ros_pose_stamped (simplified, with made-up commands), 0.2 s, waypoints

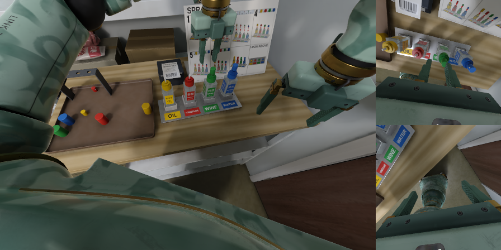R 398 -157 201, -1 0 -100, 0 -100 0, 110. L 563 81 206, -1 -1 -100, 52 -85 0, 34. Base. Head 18 60. Camera 153 20 458, 48 16 -87, 31 -95 0
right_pose: {position: {x: 0.3976, y: -0.1572, z: 0.2012}, orientation: {x: 1.000, y: 0.000, z: -0.005, w: 0.001}}
right_gripper: {position: 0.1100}
left_pose: {position: {x: 0.5629, y: 0.0807, z: 0.2059}, orientation: {x: 0.963, y: 0.271, z: -0.009, w: 0.005}}
left_gripper: {position: 0.0337}
base: {forward: 0.0000, left: 0.0000, turn_left: 0.000}
head: {pan: 0.314, tilt: 1.046}

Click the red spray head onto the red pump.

right_pose: {position: {x: 0.3977, y: -0.1564, z: 0.2012}, orientation: {x: 1.000, y: 0.000, z: -0.005, w: 0.002}}
left_pose: {position: {x: 0.5580, y: 0.1378, z: 0.2213}, orientation: {x: 0.963, y: 0.267, z: -0.027, w: 0.010}}
base: {forward: 0.0000, left: 0.0001, turn_left: 0.000}
